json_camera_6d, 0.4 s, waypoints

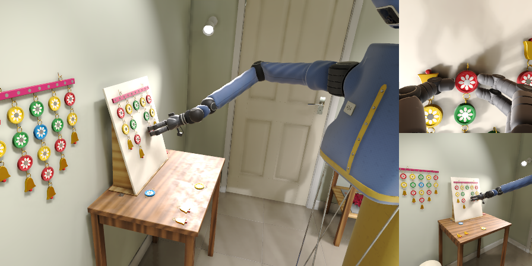R -261 -21 1410, -93 27 24, -16 29 -95, 41, tips 0 -32 158, 15 32 160, -15 31 160. Base. Camera 720, 6 -94 -35
{"arm": {"position": [-0.261, -0.021, 1.410], "rotation": [0.326, 0.918, 0.225, -0.155, 0.287, -0.945], "gripper": 0.041, "thumb": [0.000, -0.032, 0.158], "index": [0.015, 0.032, 0.160], "middle": [-0.015, 0.031, 0.160]}, "base": [0.000, 0.000, 0.000]}

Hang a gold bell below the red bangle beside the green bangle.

{"arm": {"position": [-0.237, -0.021, 1.400], "rotation": [0.329, 0.918, 0.223, -0.150, 0.284, -0.947], "gripper": 0.036, "thumb": [0.000, -0.029, 0.157], "index": [0.015, 0.030, 0.160], "middle": [-0.015, 0.029, 0.159]}, "base": [0.000, 0.001, 0.000]}
